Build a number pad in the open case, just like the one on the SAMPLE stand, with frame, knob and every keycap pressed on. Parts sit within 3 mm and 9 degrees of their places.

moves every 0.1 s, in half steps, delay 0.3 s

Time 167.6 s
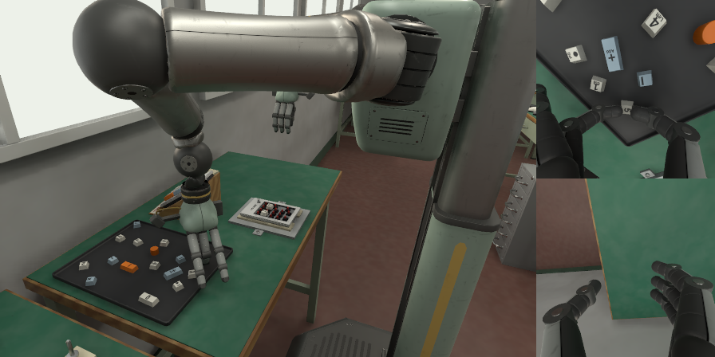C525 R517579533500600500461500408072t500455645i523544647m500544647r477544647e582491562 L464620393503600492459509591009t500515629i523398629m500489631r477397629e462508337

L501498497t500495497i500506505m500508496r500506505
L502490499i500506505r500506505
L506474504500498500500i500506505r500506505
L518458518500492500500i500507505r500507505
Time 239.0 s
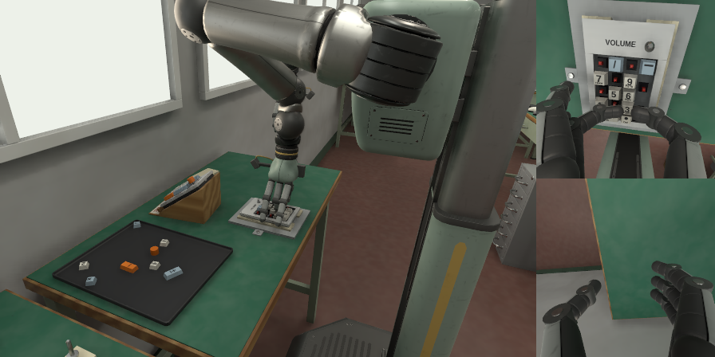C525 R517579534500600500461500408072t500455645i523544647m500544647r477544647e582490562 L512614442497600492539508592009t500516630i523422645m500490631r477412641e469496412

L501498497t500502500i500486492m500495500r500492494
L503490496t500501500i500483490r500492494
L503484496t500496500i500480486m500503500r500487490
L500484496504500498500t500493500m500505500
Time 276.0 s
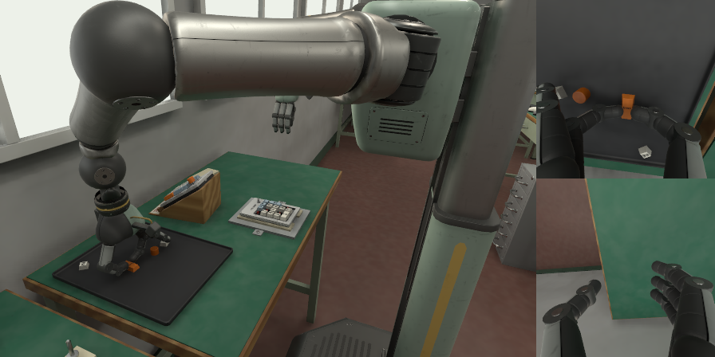C525 R517579533500600500461500408072t500455645i523544647m500544647r477544647e582490562 L427619387504600508460509409008t500516629i523405636m500490631r477406636e464509331

L584460553500586500500r500507504e491464527
L585470556499590498500r500507504e485472538
L588480557497590499500r500507503e482480549
L589484559500588500500e482476558
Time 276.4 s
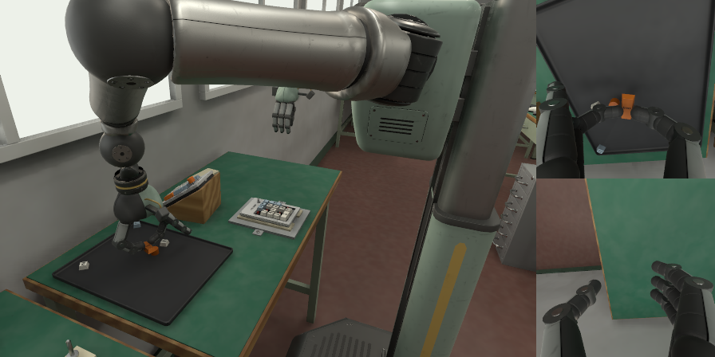C525 R517578533500600500461500408072t500455645i523544647m500544647r477544647e582490562 L438610394506600507428509431008t500516629i523413641m500490631r477414641e465504331

L591488558499588498500
L591488558499590498500
L591492558499588498500
L593494559500590500500e487482596
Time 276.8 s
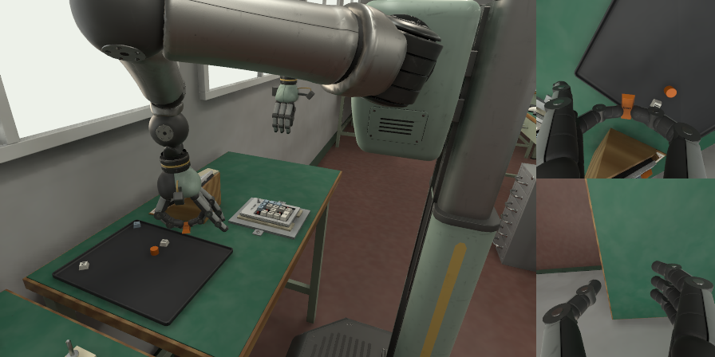C525 R517579533500600500461500408072t500455645i523544647m500544647r477544647e582490562 L457606407508600501401508492008t500516629i523416643m500490631r477421644e461498341

L593496557500590500500e493484608
L592498560499590498500e498488614
L592500560499590498500e507494619
L591502558501588497500e516496619
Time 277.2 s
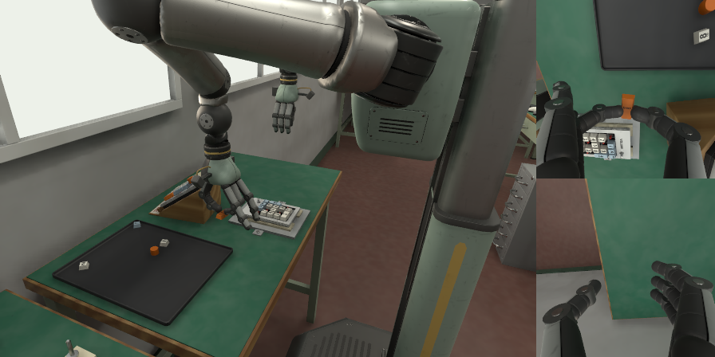C525 R517579533500600500461500408072t500455645i523544647m500544647r477544647e582490562 L477605419506600495418508556008t500516629i523416643m500490631r477422644e458495359

L593504557501588497500
L593508557502588499500
L585512550500582500500
L573514544500572500500
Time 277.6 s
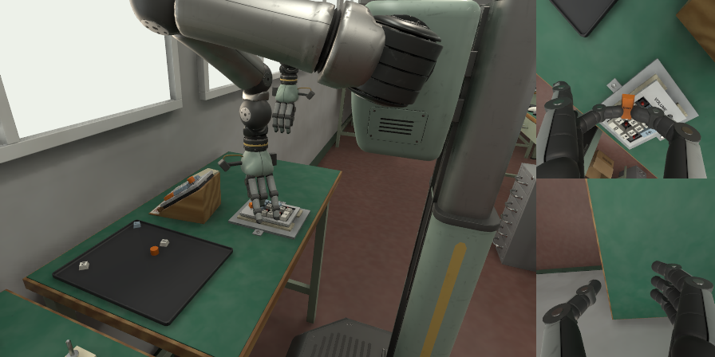C525 R517579534500600500461500408072t500455645i523544647m500544647r477544647e582490562 L497605432503600491471509595008t500516629i523416643m500490631r477422644e459492385

L551516531500552500500
L530516516502534499500
L512510505502516499500
hold
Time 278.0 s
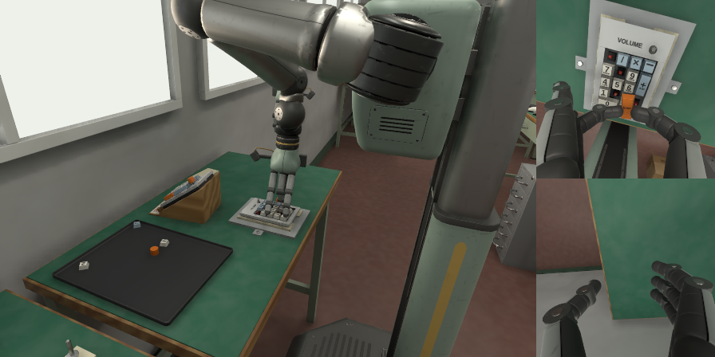C525 R517579534500600500461500408072t500455645i523544647m500544647r477544647e582489562 L514608443497600491529509595008t500516629i523416643m500490631r477422644e468494410

hold
hold
hold
hold
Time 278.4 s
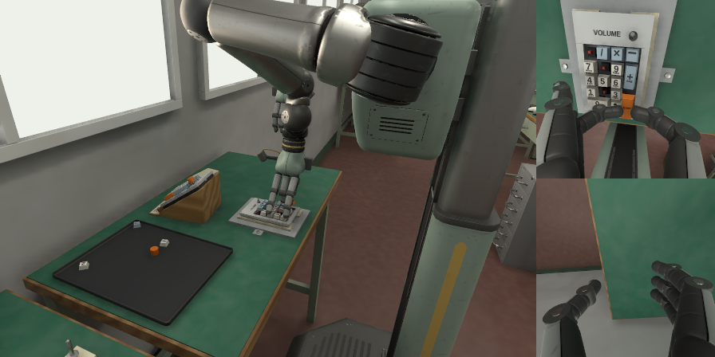C525 R517579533500600500461500408072t500455645i523544647m500544647r477544647e582489562 L516610445497600492539509592008t500516629i523416643m500490631r477422644e470496415

L500498496
hold
hold
hold
L501506497
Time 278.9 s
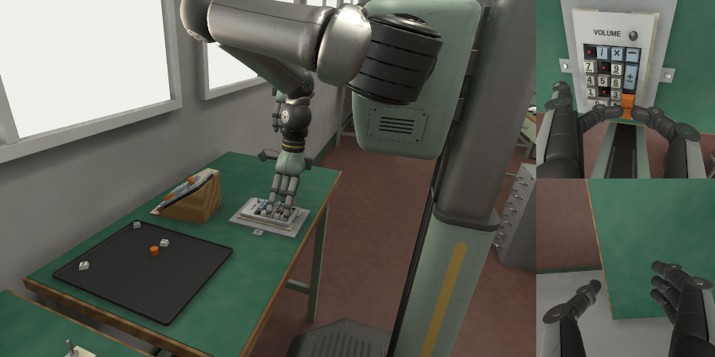C525 R517579534500600500461500408072t500455645i523544647m500544647r477544647e582489562 L516610445497600492539508592008t500516629i523416643m500490631r477422644e470496415

L501512497
L502514499
L500512500t500497498i500496498m500506497r500501501
L499510498t500499499i500499499m500502499r500501500
Lt500501500i500501500m500499500r500500499
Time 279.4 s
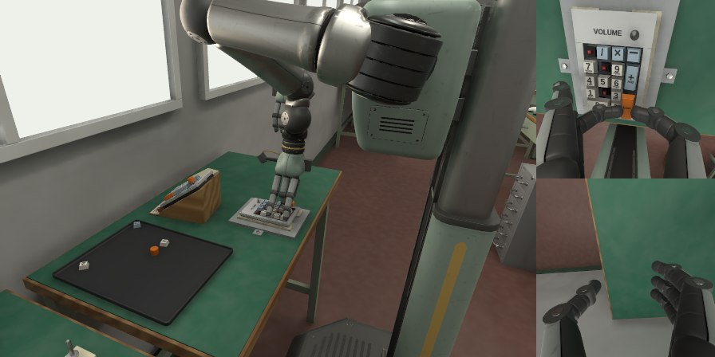C525 R517579534500600500461500408072t500455645i523544647m500544647r477544647e582489562 L516611445497600492539509592008t500516629i523416643m500490631r477422644e470497415

Li500501501r500499500
Lt500501500i500503502m500498500r500499500
Lt500503500i500495497m500495500r500492496
Lt500502500i500489493r500486492
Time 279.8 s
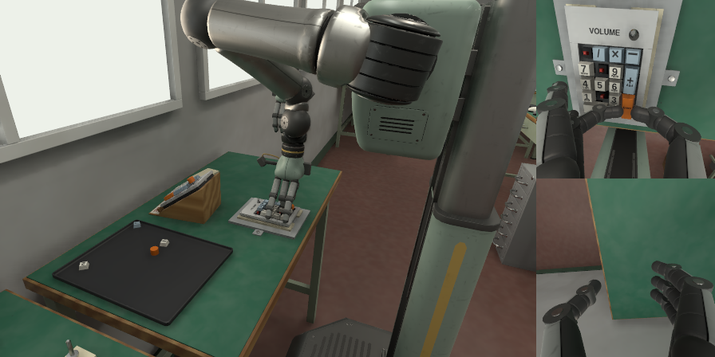C525 R517579534500600500461500408072t500455645i523544647m500544647r477544647e582489562 L516613445497600492539509592009t500516629i523415643m500490631r477423645e470498416

L502494499t500501500i500488492r500486492
L501488497t500496500i500485488m500502500r500482488
L500486496504500498500t500493500m500505500
L500488496505500497500
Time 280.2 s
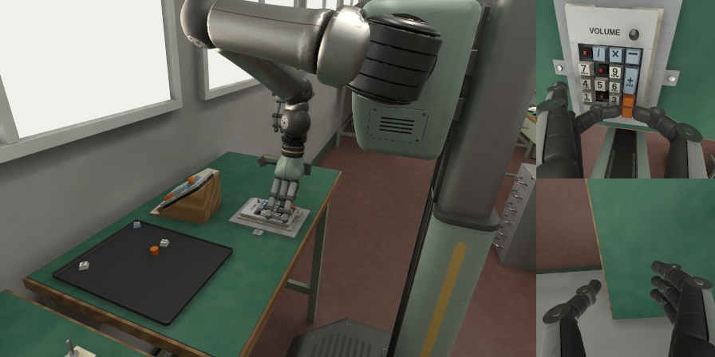C525 R517579534500600500461500408072t500455645i523544647m500544647r477544647e582489562 L516613445497600492539508592014t500518629i523413641m500486631r477416641e470498416

L498492496m500505500r500497497
L499496498t500496500m500505500
L502498499t500496500m500505500
Lm500505500
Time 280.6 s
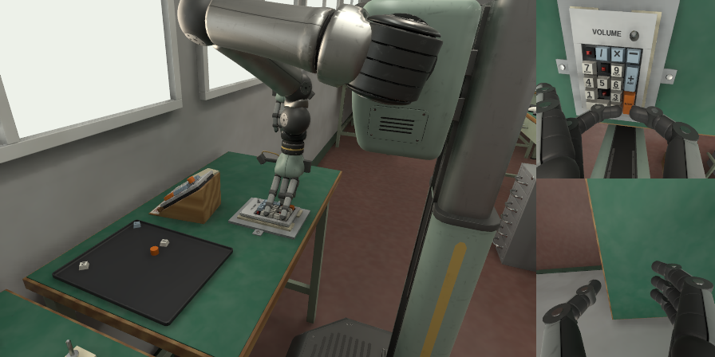C525 R517579534500600500461500408072t500455645i523544647m500544647r477544647e582489562 L516611445498600494539506592007t500513629i523402633m500488631r477399630e469497413

Lt500495499
L501504497t500498498i500496496m500503498r500501501
L502510499t500498498i500498498m500504497r500504503e503504505
L502514499t500498498i500499500r500505504e499506503
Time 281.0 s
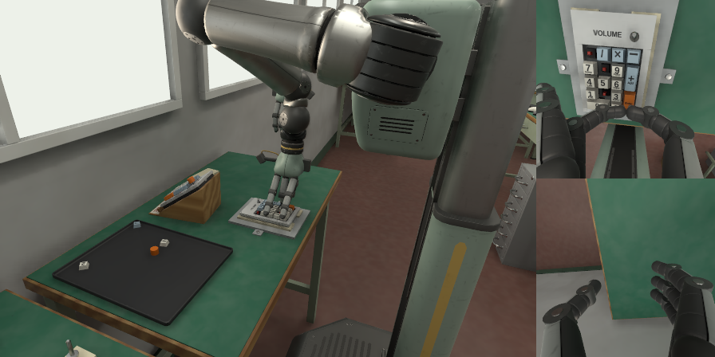C525 R517579534500600500461500408072t500455645i523544647m500544647r477544647e582489562 L516611445498600494539506592000t500509630i523402633m500494631r477398629e469497413

L502516499i500501500m500504498r500505504e500510504
L501516497r500504503
L500516496i500503502r500504503
L500516496t500497499i500505504m500507497r500504503
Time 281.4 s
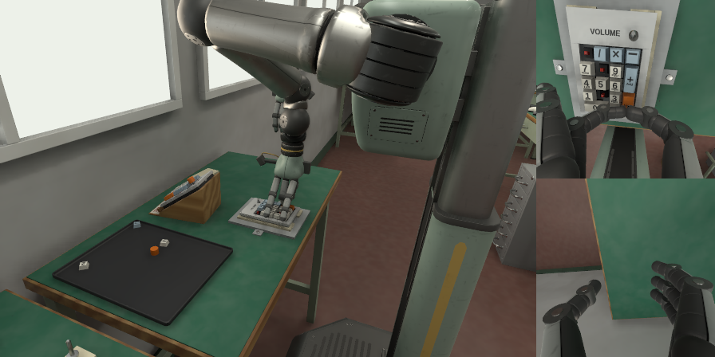C525 R517579534500600500461500408072t500455645i523544647m500544647r477544647e582490562 L516613445498600494539506592000t500509629i523403634m500494630r477401631e469498414

Li500506504r500505504
L500512496500500500500i500507504r500507504
Li500507504r500507504
Li500507504r500507504
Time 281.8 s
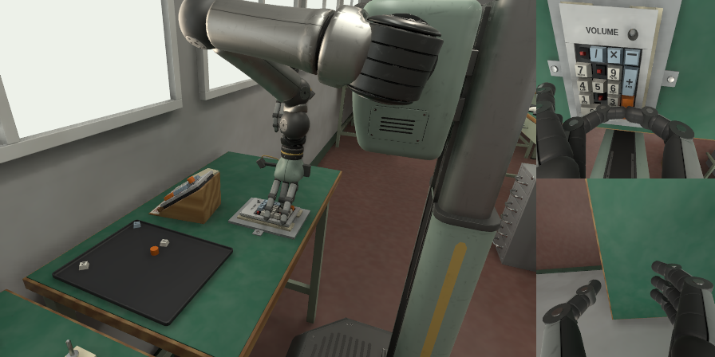C525 R517579533500600500461500408072t500455645i523544647m500544647r477544647e582489562 L516614445498600495539506592000t500508627i523405636m500494629r477405635e469499414

L497508495500498500500r500505503
L490494485500496500500t500502501i500499499m500501500r500499500
L478478473500486500500t500509502i500489493m500492501r500491495
L457466454500456500500t500513502i500486491m500486501r500484489
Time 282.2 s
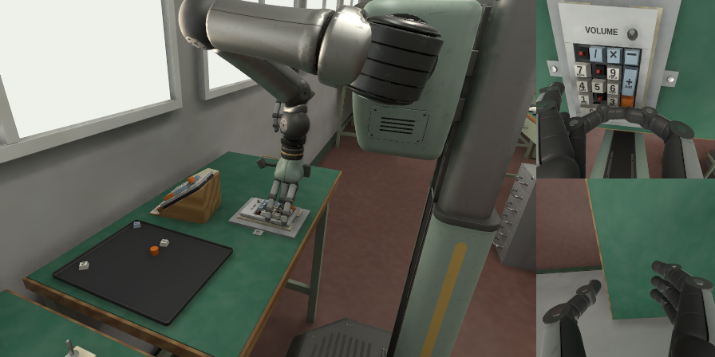C525 R517579534500600500461500408072t500455645i523544647m500544647r477544647e582489562 L516615445498600495539505592000t500507626i523414641m500494629r477413640e469499414

L438462437500426500500t500512502i500485489m500486501r500486489
L425468428500412500500t500508501
L422478431500410500500e471484376
L416484434500408500500r500499499e481488376
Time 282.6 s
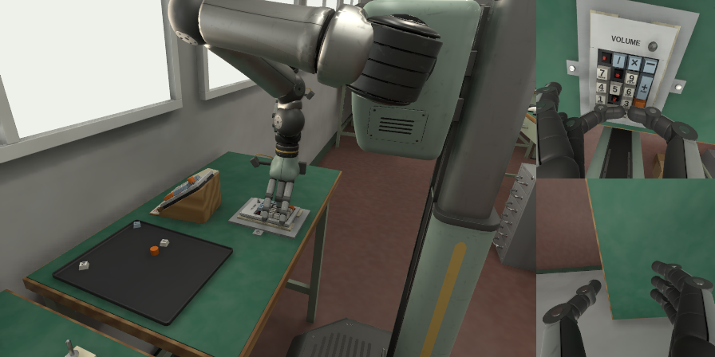C525 R517579534500600500461500408072t500455645i523544647m500544647r477544647e582489562 L512612442499600495530505595002t500512628i523410638m500492630r477409638e465496406

L415488435498410501500t500501500r500500501
L414490438498412501500t500501500
L413494440500410500500r500499500
L409496442500410500500
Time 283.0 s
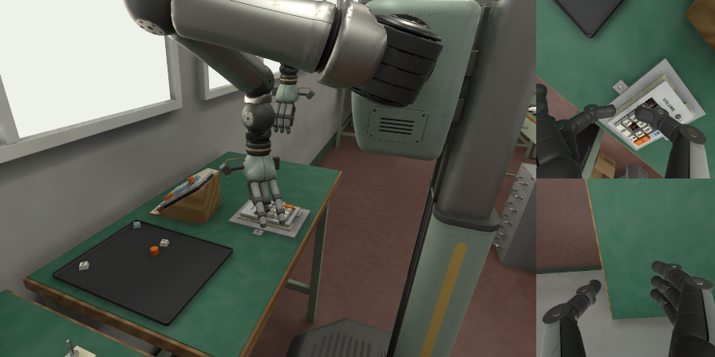C525 R517579533500600500461500408072t500455645i523544647m500544647r477544647e582490562 L496606427502600495465506594023t500521629i523398629m500480631r477398629e458492378

L408496445500412500500e516506414
L408498449500412500500e517506429
L407500452500410500500e516514441
L407502452500410500500e514518451
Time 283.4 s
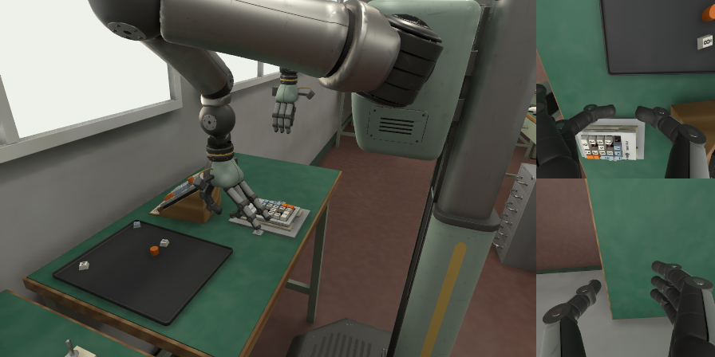C525 R517579533500600500461500408072t500455645i523544647m500544647r477544647e582490562 L473604413506600497410507543025t500522629i523398629m500480631r477397629e459494352

L406504453500412500500e511518463
L404504458500410500500
L401506462501410502500
L401508466501412502500
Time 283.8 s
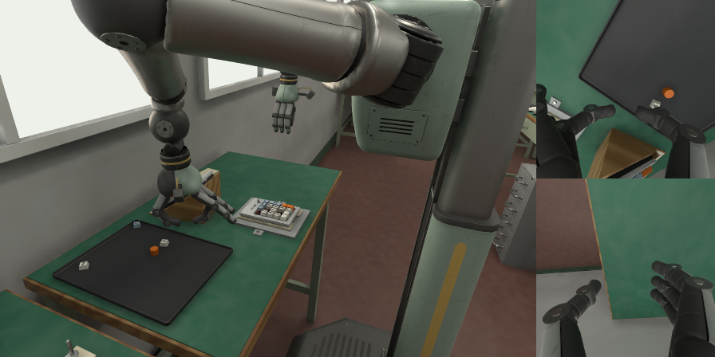C525 R517579533500600500461500408072t500455645i523544647m500544647r477544647e582490562 L453604402508600502403508476025t500522629i523398629m500480631r477398630e463496338

L405510469500412500500
L402514472501410502500e489520519
L403518474501410502500
L411522481499418503500
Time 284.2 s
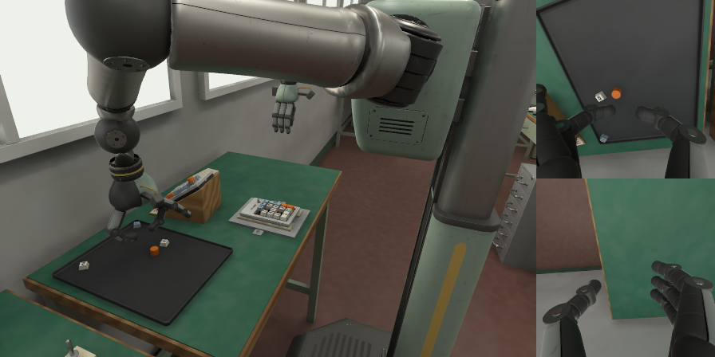C525 R517579533500600500461500408072t500455645i523544647m500544647r477544647e582490562 L431606393505600507440509420025t500522629i523398629m500480631r477398630e464501333

L424528486499428503500
L452526492501448502500
L476522496501466502500
L491512500501484502500
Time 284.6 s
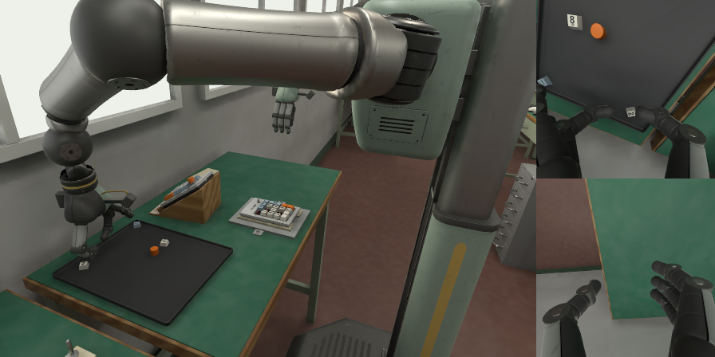C525 R517579533500600500461500408072t500455645i523544647m500544647r477544647e582489562 L409610388501600508502508400025t500522629i523398629m500480631r477398630e461506339

hold
hold
hold
hold
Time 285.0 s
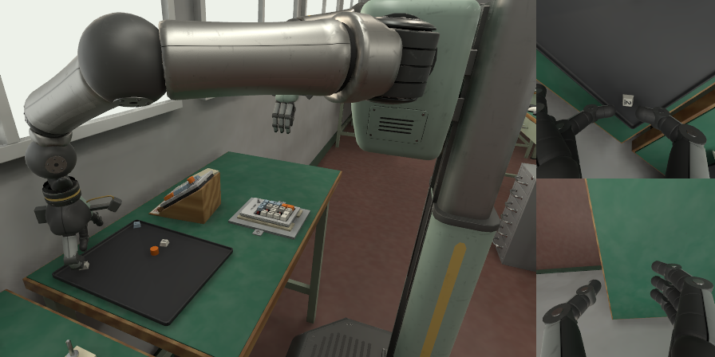C525 R517579533500600500461500408072t500455645i523544647m500544647r477544647e582489562 L402616387498600508530509405025t500522629i523398629m500480631r477398630e460511343

hold
hold
L503498501
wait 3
L502512499
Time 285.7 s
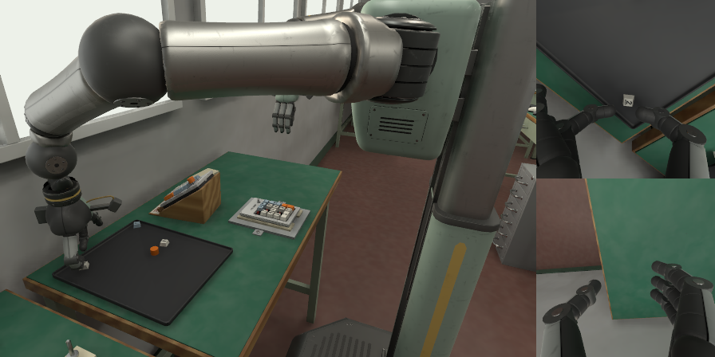C525 R517579533500600500461500408072t500455645i523544647m500544647r477544647e582489562 L402616387498600509530509405025t500522629i523398629m500480631r477398630e460512343

L503524501t500498500m500502500
L503524501t500495500m500505500
L502514499m500505500
Lt500496500m500505500
L502500499t500497500m500505500
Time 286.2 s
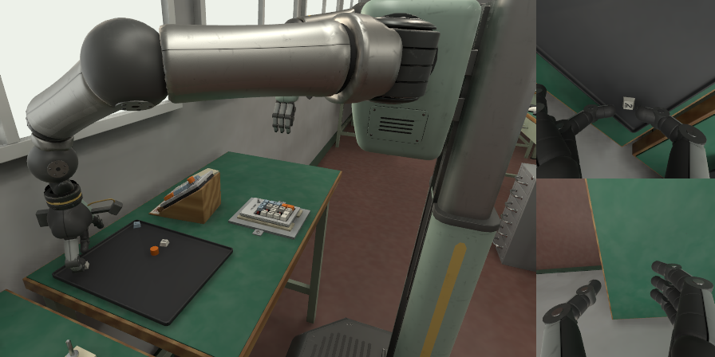C525 R517579533500600500461500408072t500455645i523544647m500544647r477544647e582489562 L402618387498600509530509405024t500522629i523398629m500480631r477398630e459513344

Lt500497500m500505500
Lt500497500m500505500
Lt500496500m500505500
Lt500496500m500505500
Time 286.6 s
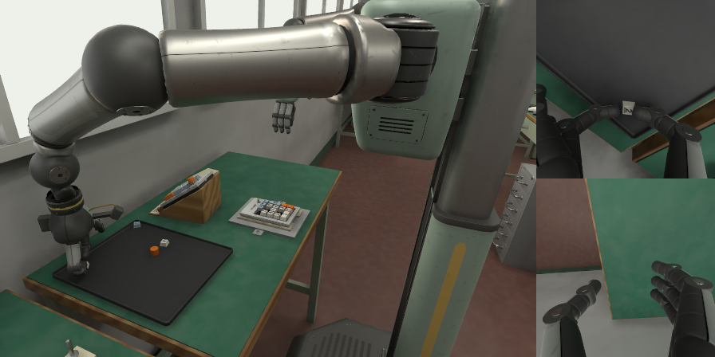C525 R517579533500600500461500408072t500455645i523544647m500544647r477544647e582489562 L402620387498600509530509405014t500517629i523398629m500486631r477398630e459514344

Lt500499498m500503498
Lt500498497i500501502m500506496r500502502
Lt500497497i500504504m500507495r500506505
L502498499t500495497i500506505m500507496r500508507
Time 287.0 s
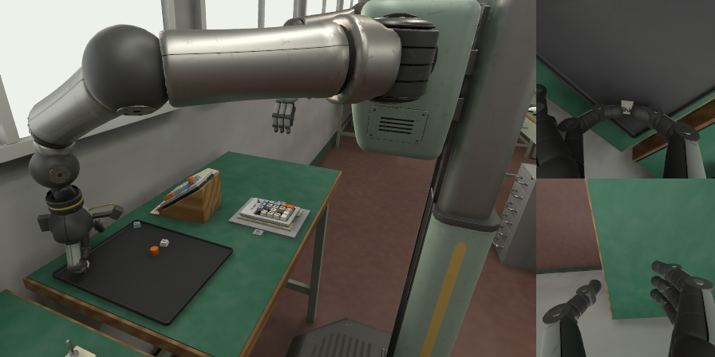C525 R517579533500600500461500408072t500455645i523544647m500544647r477544647e582489562 L402620387498600509530509405008t500515630i523398629m500489632r477398630e459514344

L504492498500502500500i500506505r500507506
L513478498i500506505r500506505
L527466500500508500500i500506505r500506504
L561456506498530501500i500507505e512466461
